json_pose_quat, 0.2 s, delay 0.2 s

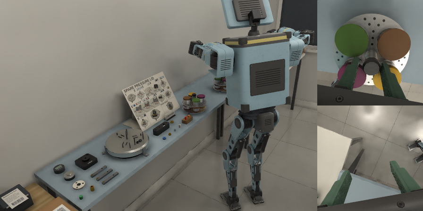R 465 -482 201, -4 -9 -100, -94 34 0, 72. L 433 -17 123, 0 1 -100, 53 -85 0, 40. Base. Camera -1499 1012 895, 88 -20 -43, -26 -96 -7
{"right": {"position": [0.465, -0.482, 0.201], "rotation": [0.041, 0.575, -0.817, 0.027], "gripper": 0.072}, "left": {"position": [0.433, -0.017, 0.123], "rotation": [0.003, -0.962, -0.274, -0.002], "gripper": 0.040}, "base": [0.000, 0.000, 0.000]}

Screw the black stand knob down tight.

{"right": {"position": [0.465, -0.482, 0.200]}, "left": {"rotation": [0.003, -0.765, -0.645, -0.002]}}
